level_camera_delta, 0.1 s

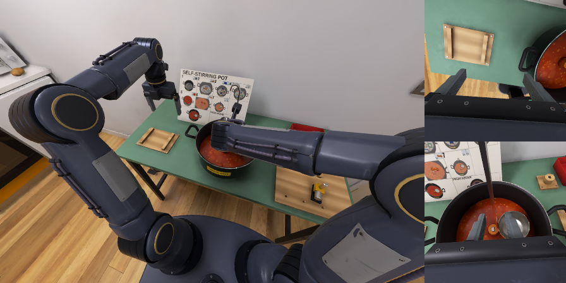R 82 429 410, 23 67 70, 95 2 -32, 36. L -199 380 496, 0 100 0, 97 0 -23, 110. Base. Camera 610, 0 77 64, 100 0 0

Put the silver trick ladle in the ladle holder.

R504507510500500500500 L500500500500500500500 B500500500
